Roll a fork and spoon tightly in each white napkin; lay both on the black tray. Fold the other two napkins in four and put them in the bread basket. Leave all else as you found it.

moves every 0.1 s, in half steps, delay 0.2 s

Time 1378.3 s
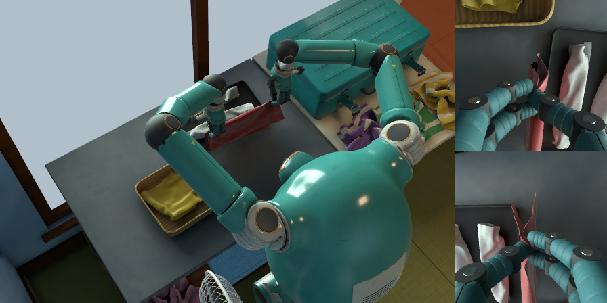C558 R551878538495600498552501414000t500492646i512505646m488504647e628826539 L499878505500600500448499585000t500505645i512494647m488501644e469788444

R505520492 L505520492
R507520490498498500500e508504501 L507522488
R509520485e510502499 L511520483
R511518483 L512518481
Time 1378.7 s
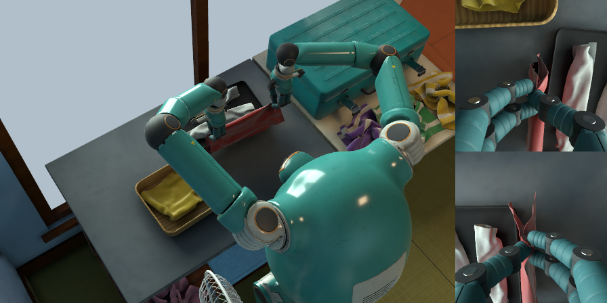C558 R552881537495600498552501414000t500492646i512505646m488504647e628827539 L500881504500600500449500586000t500505645i512494647m488501644e469789445

R512516481 L512516481
R514520479 L512520481
R512518481 L512518481
R512518481 L512516481
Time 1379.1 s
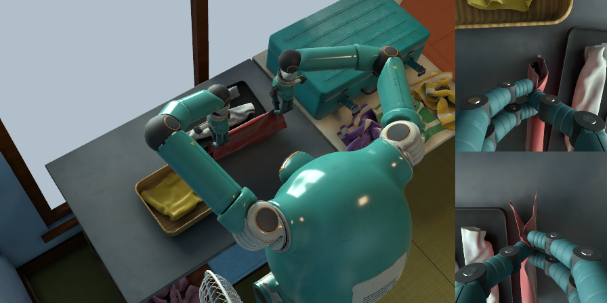C558 R554885533495600497552500415000t500492646i512505646m488504647e630828539 L503885500500600500449500586000t500505645i512494647m488501644e469789444

R512516481 L512518481
R512516481 L512518481
R512518481 L512518481e502498502
R512520481 L512518481e502498502
